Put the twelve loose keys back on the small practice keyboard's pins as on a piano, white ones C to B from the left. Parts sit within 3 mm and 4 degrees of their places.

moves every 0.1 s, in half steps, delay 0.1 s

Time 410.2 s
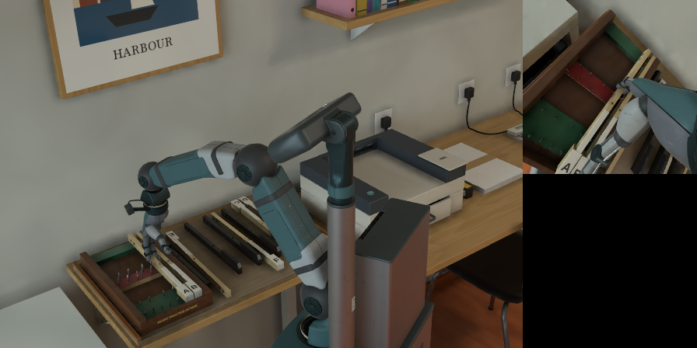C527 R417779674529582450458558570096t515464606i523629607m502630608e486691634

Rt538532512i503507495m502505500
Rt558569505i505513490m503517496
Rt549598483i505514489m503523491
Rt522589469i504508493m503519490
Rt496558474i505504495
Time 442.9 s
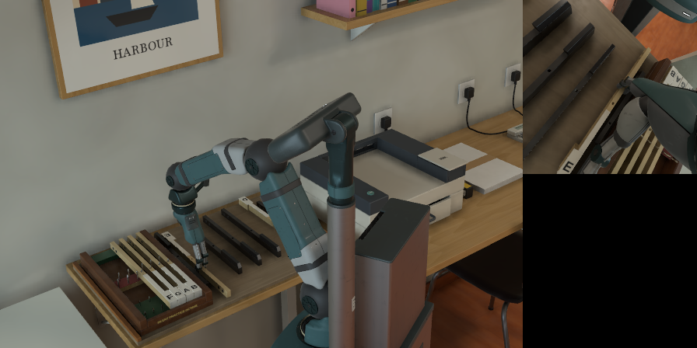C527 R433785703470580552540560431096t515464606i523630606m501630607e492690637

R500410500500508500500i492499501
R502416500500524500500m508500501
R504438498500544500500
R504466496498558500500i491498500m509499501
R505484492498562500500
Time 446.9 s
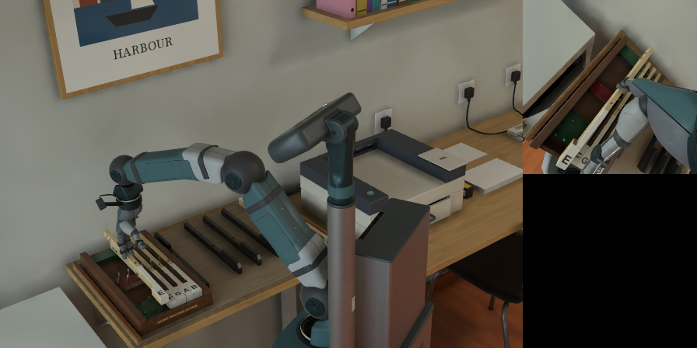C527 R404769665532580449458560568096t515464606i523630607m502631608e479695632

R496500504497502494500
R498502502i478495498
R500506500m523498499
R502510500
R500510500i477495499
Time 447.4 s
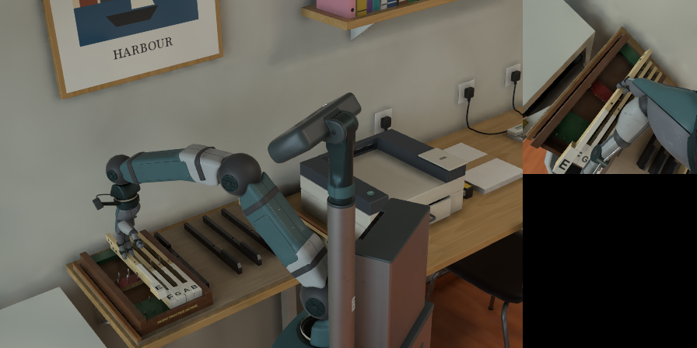C527 R403770665534578447461563567096t515464606i523629607m502630608e477697633

R500508500500498500500m524498498
R500508500
R500508500i476495499
Rm525498498
R500502500
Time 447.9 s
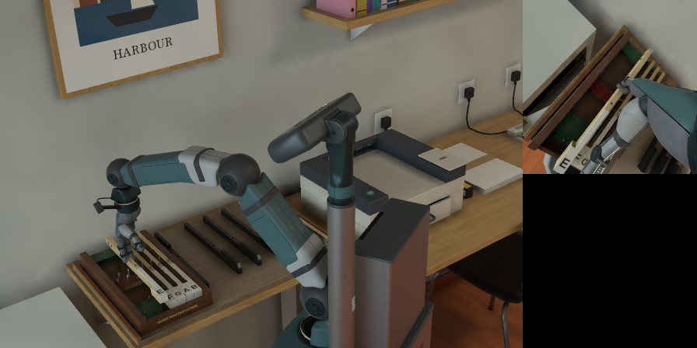C527 R403772665534578447461563567096t515464606i523630607m502630608e476697633

Ri475494499
hold
R502500500
R502506500502498502500
R504512498504498504500
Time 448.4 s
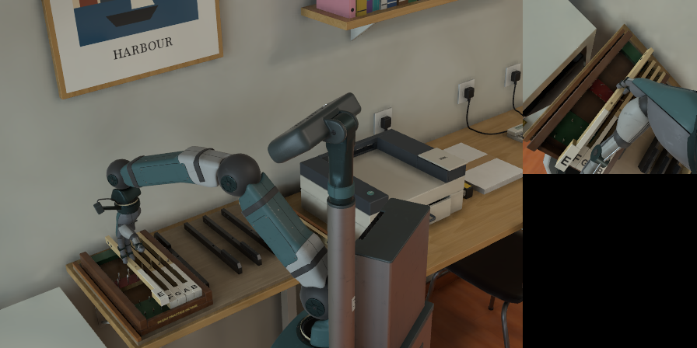C527 R403773665534578447461563567096t515464606i523630607m502631608e476697633

R504516498503498506500
R504516498503498506500
hold
R502504500502500502500
R500502500
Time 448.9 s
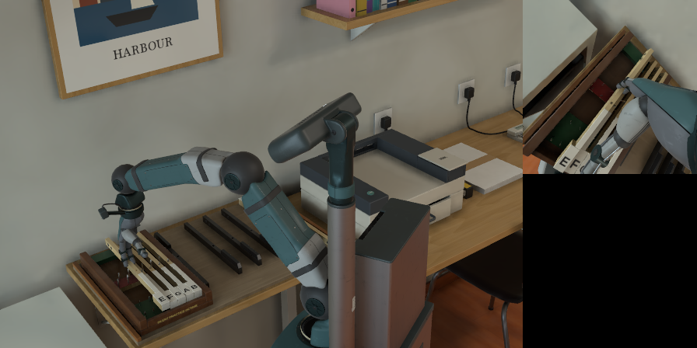C527 R404776665532580449457560568096t515464606i523630607m502630608e478695632

Ri476493498m525498499
Ri498500500m502500500
Rt509506505i500502499m502501500
Rt533528513i503508495m502505500
Rt556563507i505512491m503518497
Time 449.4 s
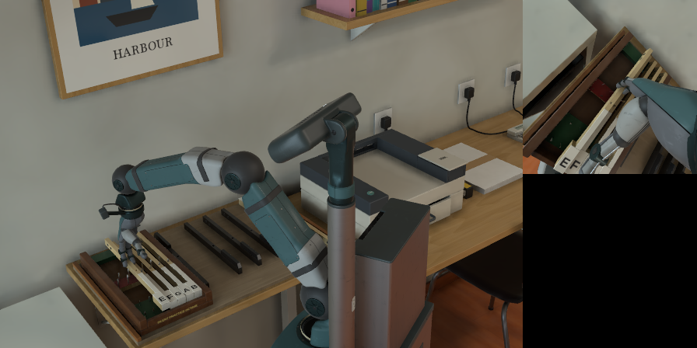C527 R404776665531581450457559568096t521467609i525631607m502630608e478695632

Rt551594485i506512490m503524491
Rt523594469i507508491m503525487
Rt499564472i505504494m503519486
Rt491529487i503502497m504511489
Rt491510497m504505493
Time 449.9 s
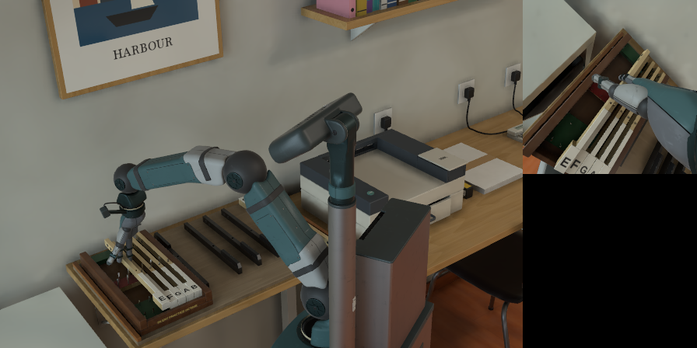C527 R404775665530582450456558569054t575581589i534645594m503655600e479694631

R498506500t495505498m505504494
R498494502m505503495
R500480500
R499476488498498496500
R497482474m504503495
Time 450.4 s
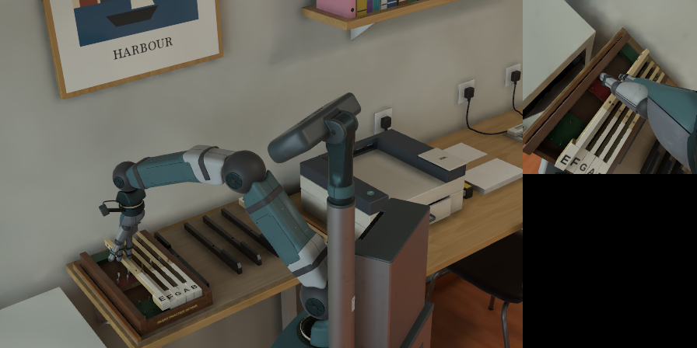C527 R404773665531581449457559568049t569588587i534646593m505657598e479694632

R497500474498498498500
R499518486m501501498
R504522496m498500500
R504518498500500500500m497500500
R504510496
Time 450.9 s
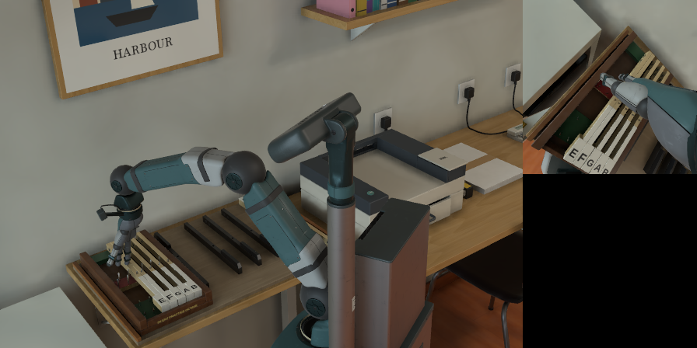C527 R404775661532580449457560567049t569588586i534646593m508657598e479694630

R502508498
Rm498500500
hold
Ri500496505m498496504
R504490500i498488513m499488513
R506472503498502496500i498488512m499488513
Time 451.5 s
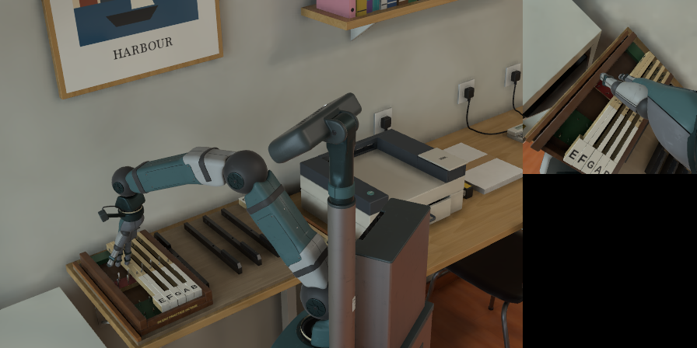C527 R404775661531581450456559568048t569588586i534645594m507657598e480693630

R515464508498518496500i498489510
R522466516498538498500m500495504
R532478525500552500500m500507493
R535492532500558500500t498502500i499493505m500503497
R535500536500560500500t496503499i499488508m500497501
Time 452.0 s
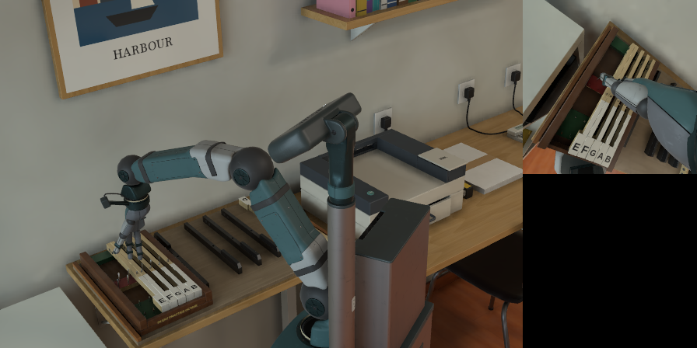C527 R408768663520580444473560575033t569588586i532631609m506640616e485691629

R534504540500562500500i498486508m500492506
R534504542498562498500t498501499i498486507m500495503
R534502546498562500500t503497501i501511493m500504496
R535502550500562500500i502515491m500507494
R537504554500562500500t503498501m500507494
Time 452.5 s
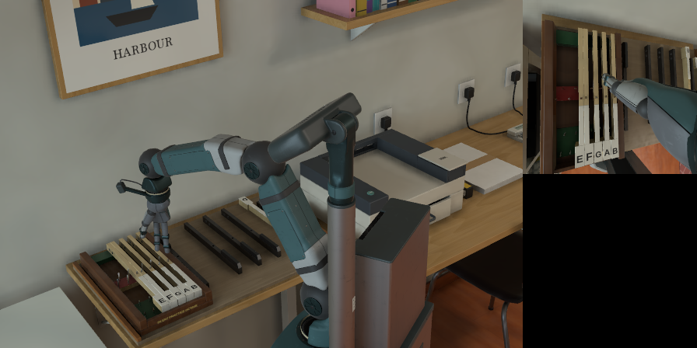C527 R416769673488580441516560578020t566590586i530617617m506632622e491688630

R536502558500562500500m500505495
R538502560500562500500
R542502563500562500500m500504496
R546504565500562500500m500504496
R547504569500562500500m500504496
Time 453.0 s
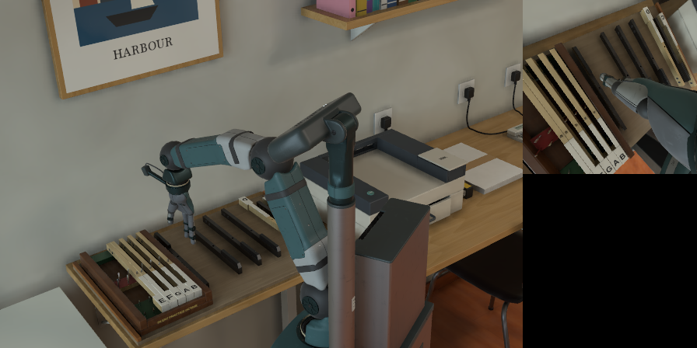C527 R425769689458580456555560558030t569588587i532630609m506636619e496687633

R549504571500562500500m500504496
R553502574500560500500m500504496
R557502574500562500500m500504496
R561502574500562500500m500504496
R565504575500562500500m500503496
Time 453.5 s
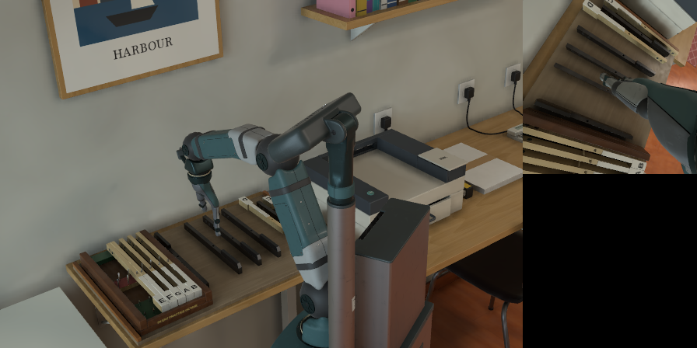C527 R438770708442580485577560520030t569588587i532630609m506636619e499688638

R569504577500562500500m500503496
R571502577500562500500m500503496
R575502576500562500500
R579504574500562500500
R583504571500562500500
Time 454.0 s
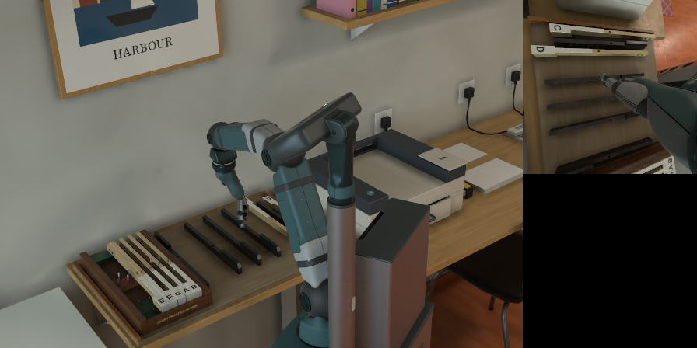C527 R456771728443580517576560477030t569588587i532630609m506636619e502690646

R585502569500562500500m500504496
R586502567502560500500m500504496
R586504563502556500500m500504496
R575512552500548500500m500503496
R560518538500538500500m500503496
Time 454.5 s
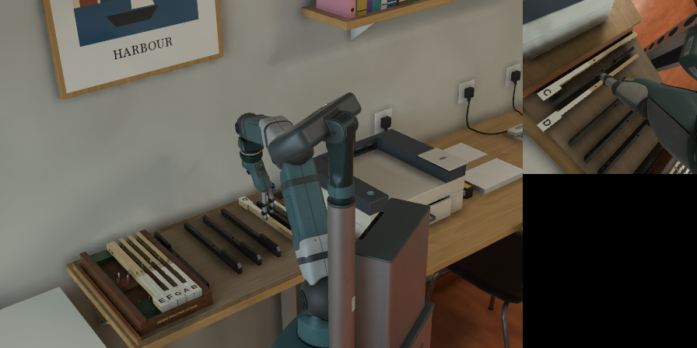C527 R479771747459580545554560441030t569588587i532630609m506636619e507694655

R536524524500524500500m500503496
R515522510502512500500
R504516502
Rm500504496
Rm500504496
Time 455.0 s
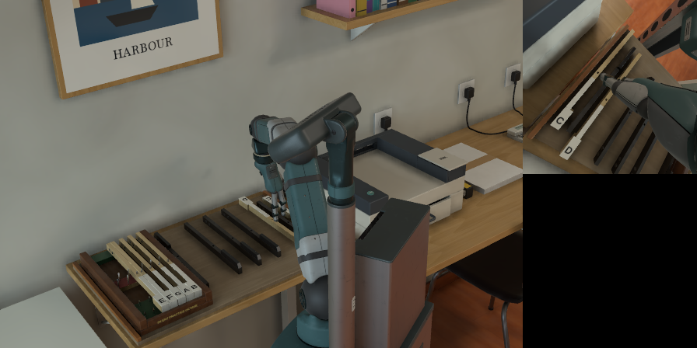C527 R488776752469580552541561432030t569588587i532630609m506636619e510697659

Rm500504496
Rm500503496
Rm500503496
Rm500503496
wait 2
Rm500504496
Rm500504496
Rm500504496
Rm500503496
Rm500503496
R500502500m500503496
R502514496
R503528494
R502536496m500504496
R500538498m500504496
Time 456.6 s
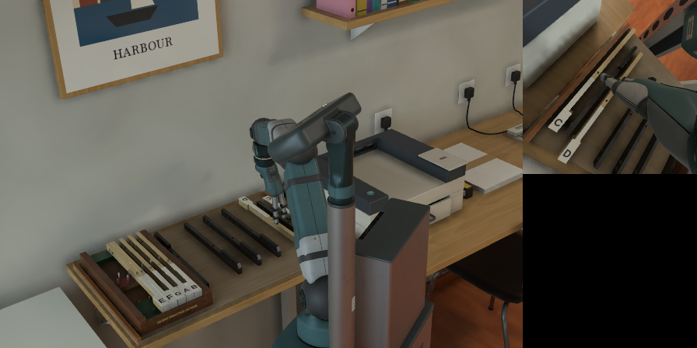C527 R488779752469580552541561432030t569588587i532630609m506636619e510697659

R500530500m500504496
R500522500m500503496
Rm500503496
R500504500m500502497
Rm500503496
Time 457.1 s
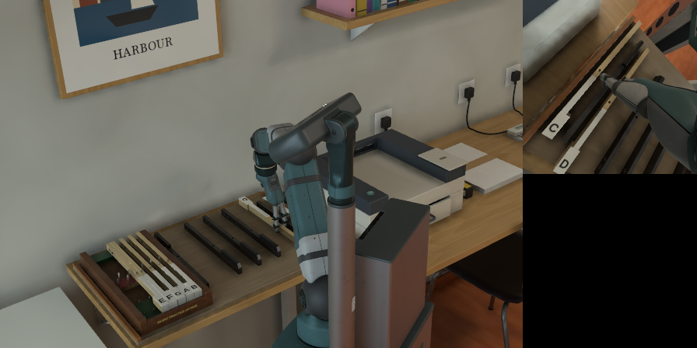C527 R488786752469580552541560432030t569588587i532630609m506636619e509698660

Rm500504495
R500502500500500500500m500502497
Rt506491505i499500500m500502498
Rt510458521i495500499m499501497
Rt491421531i492500499m499497495
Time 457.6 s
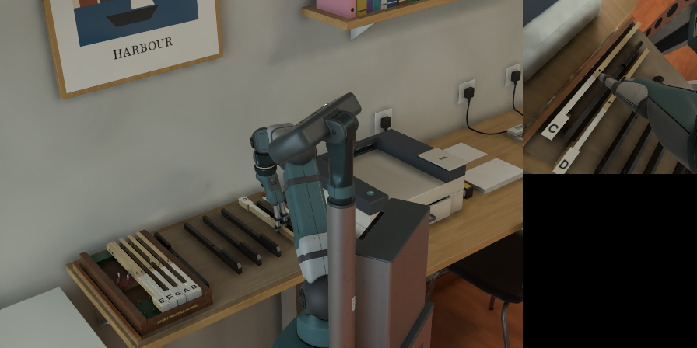C527 R488786752469580551541560431036t572582590i531630609m506636618e509699661

Rt455400520i492500498m499495492
Rt442417501m500493496
Rt458454491m501500495
Rt479479489i496500500m502500496
Rt491492493i495500500m503500496
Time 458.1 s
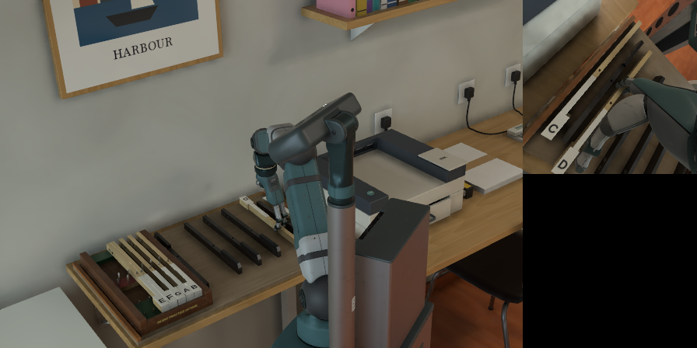C527 R488786752469580552541560432096t522470612i526630607m502630610e509698661

Rt497495495i494499500m503500497
Rt498498497i494499500m504500498
Rt499499498i493499500
R500498500t499500499m505501499
R500480500i493498500m506501500
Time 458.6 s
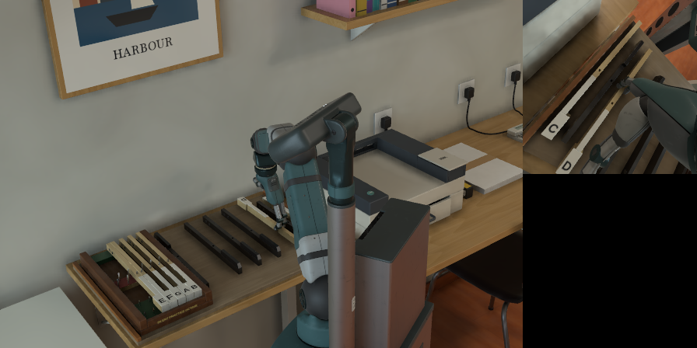C527 R488786752469580552541560432096t516463606i524630606m501630607e509698660

R500458500i492498501
R498430498500498500500m507501501
R492414495500496500500m507500501
R470416479500482500500i492498501m508500501
R444436462500466500500i491498501
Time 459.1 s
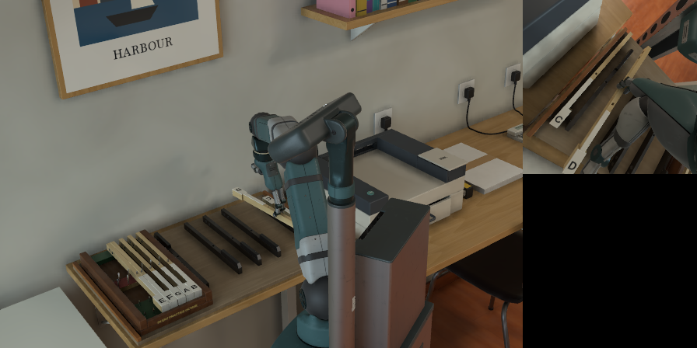C527 R487771751468580551543561433096t515464606i523630607m501631608e510696657

R423464446500454500500i491498500m509499500
R414482437500448500500
R412492433500444500500i490499499m510499500
R415494429498444500500
R417494427498444500500m511500500
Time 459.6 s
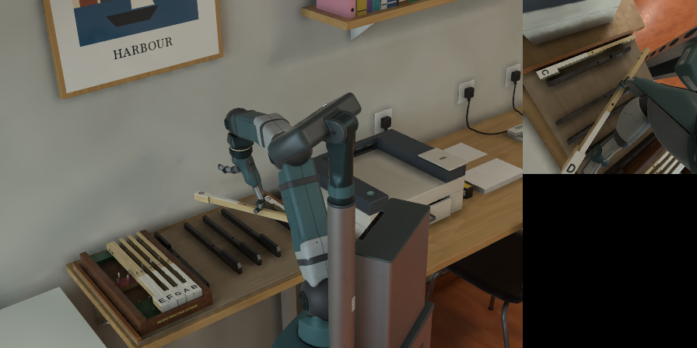C527 R466764736449580533567561457096t515464606i523629607m502630608e506691648

R419494425500444500500i489499500
R423494426500444500500
R425494426500442500500m512499500
R429496426500442500500i488498500
R433498427500440500500
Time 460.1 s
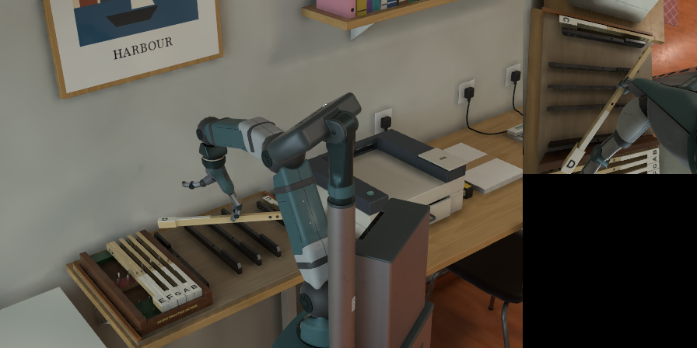C527 R445763716440580505580560495096t515464606i523630607m502631608e502688639

R439498429500440500500i487498499m513498500
R445500432498438500500
R448498434500438500500
R450498435500440500500i486498499m514499500
R454498437500440500500
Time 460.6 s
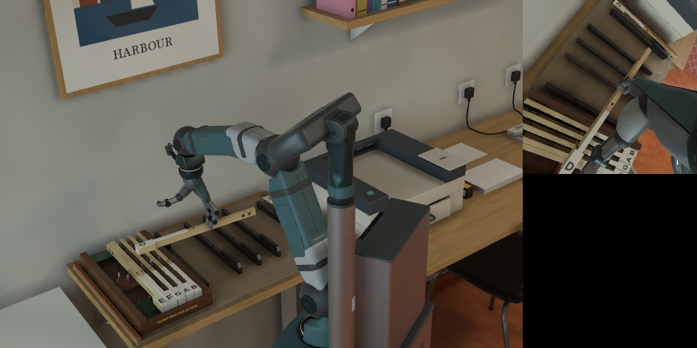C527 R430763697446580473571560536096t515464606i523629607m502630608e499686634

R456500437500440500500
R460500442500440500500i485499500m515499500
R462500442500438500500i485499499
R463500446500438500500i484498499m516498499
R461502450500440500500
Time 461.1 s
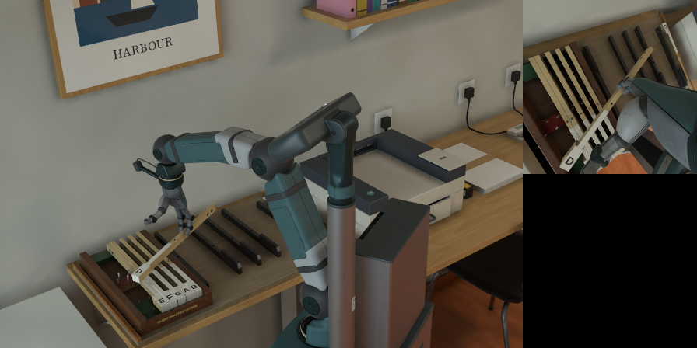C527 R420763681468580449542560568096t515464606i523630607m502631608e495686631

R460504454500442500500
R458506456500444500500i483498499
R458504458500446500500m517498500
R458504460500446500500i483497499
R457506466500446500500i482497499
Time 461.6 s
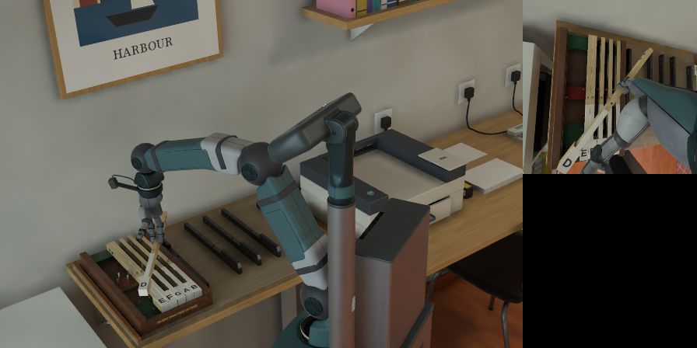C527 R410764669497580440504560580096t515464606i523630607m502631608e489689630

R457506470500446500500i482497499m518498500
R459506472500448500500
R460506474500450500500i481497499
R466510480500458500500m519497499
R471514487500468500500
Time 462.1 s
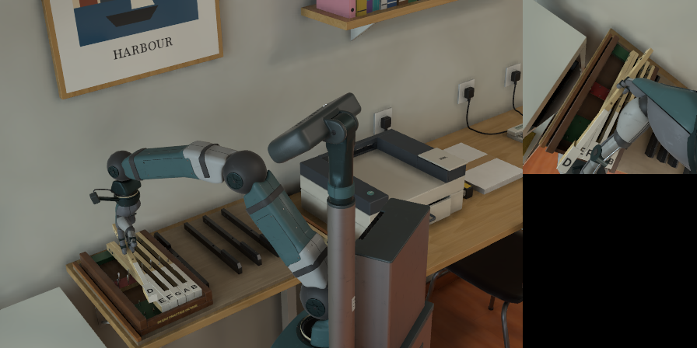C527 R401765662525580445468560573096t515464606i523630607m502631608e480694630

R483518492500480500500i480496499
R492520497
R498512500500498502500m520497500
R500506500i479496498m520498499
Rm521498499
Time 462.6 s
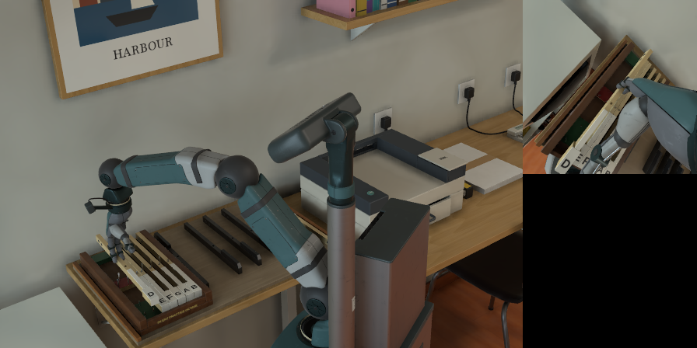C527 R398769661531580449458560568096t515464606i523630607m503630608e475697631

R500500500500500500500
Ri478496499
hold
Rm522498499
Ri477496498
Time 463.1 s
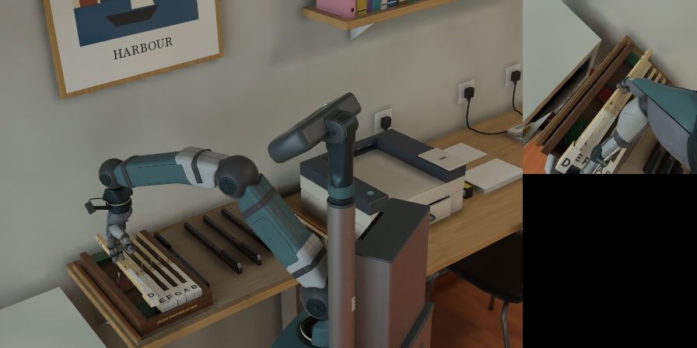C527 R398769661531580449458560568096t515464606i523630607m503630608e475697631

Ri477495498
R502502502i476495498
R502508504m523497498
R500510504
R500512502i475495498
